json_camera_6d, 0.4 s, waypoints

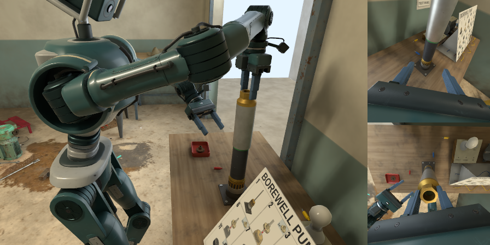R 196 -90 722, -1 90 43, 31 41 -86, 40. L 111 24 901, 49 79 -36, -80 25 -54, 72. Base. Camera 633, 1 -90 -44
{"right": {"position": [0.196, -0.090, 0.722], "rotation": [0.950, -0.125, 0.286, 0.312, 0.409, -0.858], "gripper": 0.040}, "left": {"position": [0.111, 0.024, 0.901], "rotation": [0.334, -0.556, -0.761, -0.805, 0.251, -0.538], "gripper": 0.072}, "base": [0.000, 0.000, 0.000]}

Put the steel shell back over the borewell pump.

{"right": {"position": [0.196, -0.022, 0.756], "rotation": [0.950, -0.132, 0.282, 0.312, 0.403, -0.861], "gripper": 0.000}, "left": {"position": [0.111, 0.023, 0.901], "rotation": [0.334, -0.556, -0.761, -0.805, 0.252, -0.537], "gripper": 0.072}, "base": [0.000, 0.000, 0.000]}
